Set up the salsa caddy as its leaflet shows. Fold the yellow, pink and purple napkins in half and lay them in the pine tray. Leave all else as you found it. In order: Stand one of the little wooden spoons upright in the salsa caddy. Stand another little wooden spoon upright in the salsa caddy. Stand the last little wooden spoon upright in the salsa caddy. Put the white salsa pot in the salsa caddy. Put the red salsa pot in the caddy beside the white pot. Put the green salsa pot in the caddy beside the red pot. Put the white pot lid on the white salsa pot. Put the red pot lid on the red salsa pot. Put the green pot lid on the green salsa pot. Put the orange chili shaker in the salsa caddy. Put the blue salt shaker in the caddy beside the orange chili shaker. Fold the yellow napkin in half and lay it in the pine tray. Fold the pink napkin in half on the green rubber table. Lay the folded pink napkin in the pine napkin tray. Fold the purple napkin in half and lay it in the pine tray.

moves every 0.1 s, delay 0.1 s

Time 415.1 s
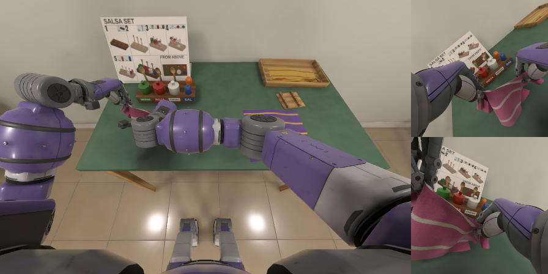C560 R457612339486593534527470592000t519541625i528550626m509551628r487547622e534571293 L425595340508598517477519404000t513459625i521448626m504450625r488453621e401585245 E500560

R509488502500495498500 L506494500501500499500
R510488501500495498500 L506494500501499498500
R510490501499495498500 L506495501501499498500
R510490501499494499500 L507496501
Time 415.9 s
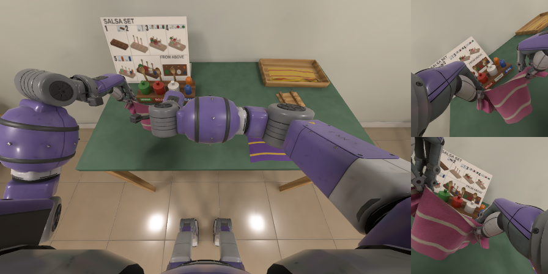C560 R466603340486594531510470595000t519541625i528550626m509551628r487547622e547567297 L430590341511597520479522405000t513459625i521448626m504450625r488453621e403586246 E500560

R512492502499498498500 L508497501
R512492501500498498500 L509497501500499501500
R513491501500498498500 L511497500
R514491501499498498500 L512497500501499500500
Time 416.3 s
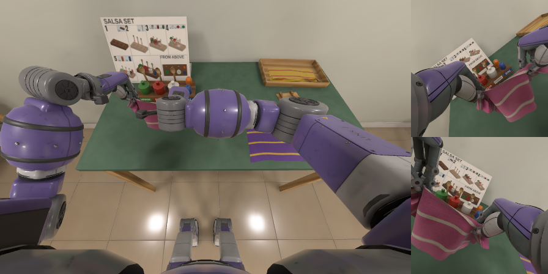C560 R471599340487595530506471595000t519541625i528550626m509551628r487547622e553563298 L434589341510597521481522405000t513459625i521448626m504450625r488453621e404587248 E500560

R514492502499498499500 L511497501501498500500
R514493502500498499500 L512497501
R515492502500498498500 L513496500501499501500
R515492501499498498500 L513497500
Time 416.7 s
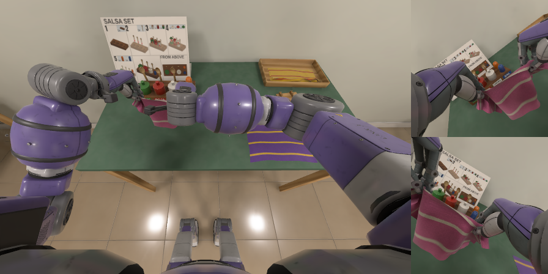C560 R477596341488595529503471596000t519541625i528550626m509551628r487547622e557562298 L438588342510597522482523404000t513459625i521448626m504450625r488453621e406588250 E500560

R515492501499498498500e515491501 L514497501500499501500
R515493501500498498500e516490501 L515498501500499501500
R517493502500498498500 L516498501
R517494501499498498500 L516497500501499500500
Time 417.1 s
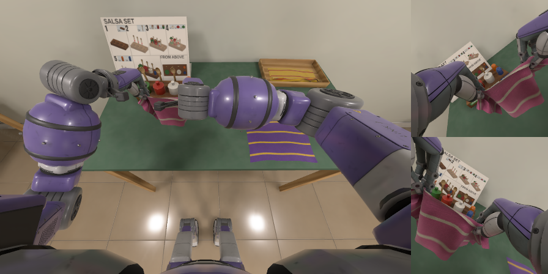C560 R484592341490595528499471596000t519541625i528550626m509551628r487547622e566558298 L445587342508597523483524404000t513459625i521448626m504450625r488453621e410589254 E500560

R517493501499498498500 L517497500501498500500
R517493502 L517498500
R517493502500498499500 L518498501500499501500
R518494502500498498500 L519498501500499501500
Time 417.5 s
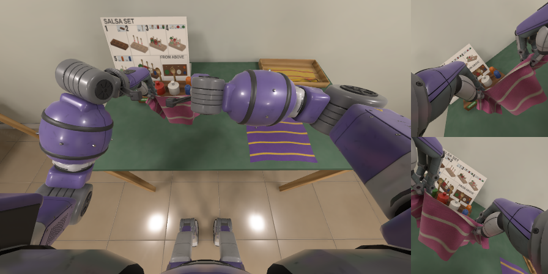C560 R491590342492596527497472596000t519541625i528550626m509551628r487547622e571556297 L451586342507597524485524404000t513459625i521448626m504450625r488453621e414590256 E500560

R518495501499498498500 L519498501
R519495501499498498500e519490495 L519498501501499501500
R519494502500498498500e519489495 L519498501
R520495502500498498500 L520499500500499500500
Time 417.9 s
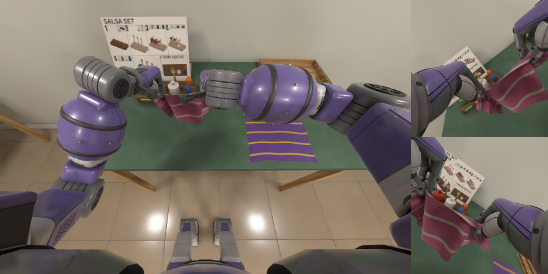C560 R500587343494596527492473596000t519541625i528550626m509551628r487547622e581552295 L461585343505597524487525404000t513459625i521448626m504450625r488453621e421591261 E500560

R520496502499498498500 L521499500500498500500
R520496502 L521499501501498501500
R520496502500498499500 L520499501
R519497501500498498500 L519500501
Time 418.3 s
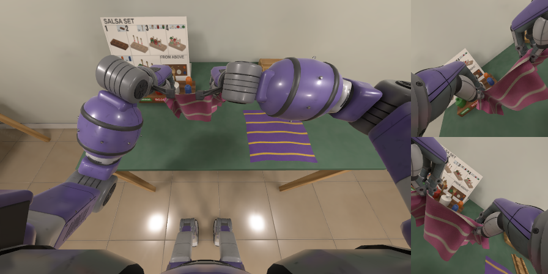C560 R507585344495596526490474596000t519541625i528550626m509551628r487547622e587550292 L468584343504597525488525404000t513459625i521448626m504450625r488453621e426592264 E500560

R516497501 L516500500500499500500
R512498501500499499500 L513500500
R507499501 L508499500
R503499500
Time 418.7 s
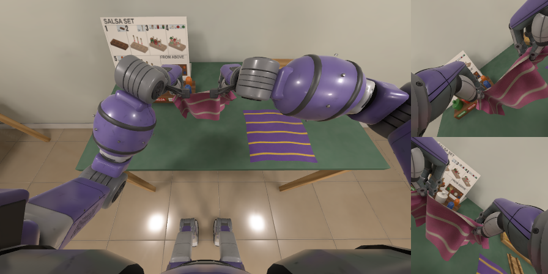C560 R514584344497597526487474596000t519541625i528550626m509551628r487547622e593548288 L475584343503597525489526404000t513459625i521448626m504450625r488453621e431592266 E500560

L500500500
hold
hold
hold
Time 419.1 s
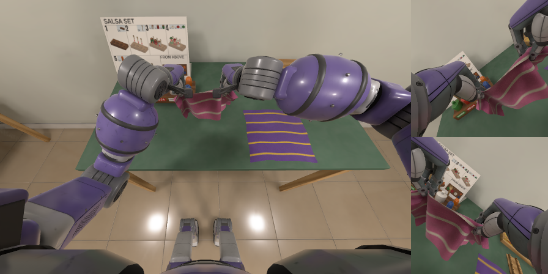C560 R515584344497597526487474596000t519541625i528550626m509551628r487547622e594548288 L476584343504597525489526404000t513459625i521448626m504450625r488453621e432592266 E500560

hold
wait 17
R500500500500499499500 L500500500500500501500
R500500500500499498500 L500500500500501503500
R501500500499499497500 L500501501500501504500
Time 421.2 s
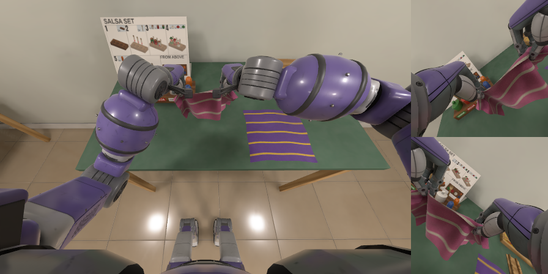C560 R515584344498597526485474595000t519541625i528550626m509551628r487547622e594547288 L476584343502597525488525404000t513459625i521448626m504450625r488453621e431592267 E500560

R501500500499498496500e499494503 L499501500500501504500
R501500500500497495500 L499500500500502504500
R501501500500498495500 L499500500500503505500
R501500500500498495500 L499500500500503505500
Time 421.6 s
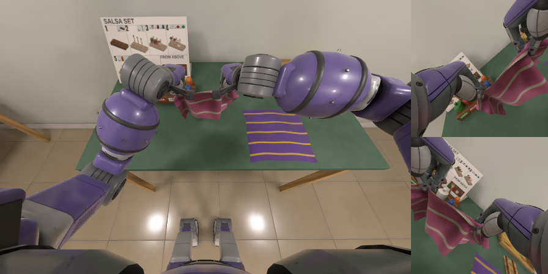C560 R516584344504597525481476595000t519541625i528550626m509551628r487547622e593546289 L476584343496597525484524404000t513459625i521448626m504450625r488453621e431591268 E500560

R501500500499498496500 L499500500500502505500
R501500499499497495500 L499500500499502505500
R501501499500497495500 L499501500499502505500
R501501500500498495500 L499500500500503505500
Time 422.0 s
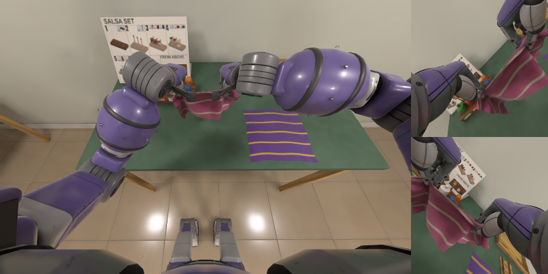C560 R516584344509596525476478594000t519541625i528551626m509551628r487547622e592545290 L475584343491596525479523405000t513459625i521448626m504450625r488453621e430590269 E500560

R501500500500498495500 L499500500500503505500
R500500500500498495500 L499500500500502505500
R501500500499498496500 L499501500500502504500
R501500500499498497500 L499500500500502503500
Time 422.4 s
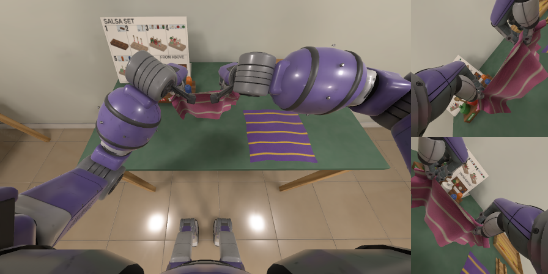C560 R517584344515596525472480594000t519541625i528551626m509551628r487547622e591544291 L474585343484595525475521406000t513459625i521448626m504450625r488453621e429589271 E500560

R501500500500499498500 L499500500499501503500
hold
hold
hold
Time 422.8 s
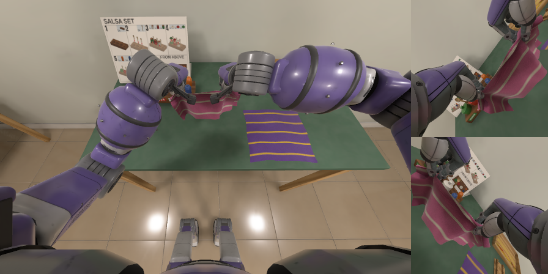C560 R517584344517595525470481593000t519541625i528551626m509551628r487547622e591543292 L474585343482595525473519406000t514459625i521447626m504450625r488453621e429588272 E500560

Li498522490
hold
hold
hold
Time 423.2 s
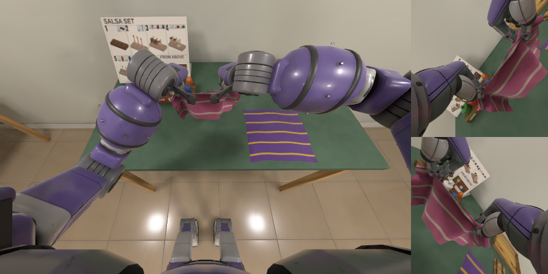C560 R517584344517595525470481593000t519541625i528551626m509551628r487547622e591543292 L474585343482595525473519406000t514458625i521447626m504450625r488453621e429588272 E500560

hold
hold
hold
hold
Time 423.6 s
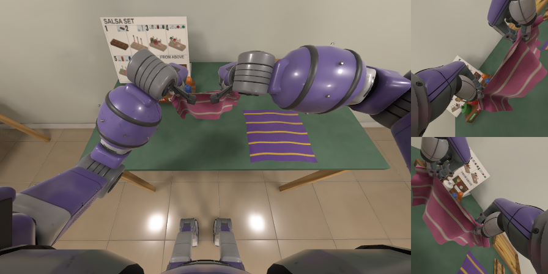C560 R517584344517595525470481593000t519541625i528551626m509551628r487547622e591543292 L474585343482595525473519406000t514458625i521447626m504450625r488453621e429588272 E500560

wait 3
R500503502 L500502503
R500507505 L500505506
R500510509 L500508509
R500512510 L500509511i498522490
R500514511 L500510511
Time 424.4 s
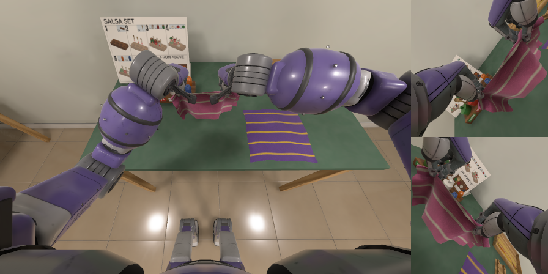C560 R517588346517595525470481593000t519541625i528551626m509551628r487547622e590545292 L474587346482595525473519406000t514458625i521447626m504450625r488453621e429588272 E500560

R500515511e497503501 L500511511
R500515509 L500512509t504471486
R500514508 L500512508
R500515506 L501512506501501499500
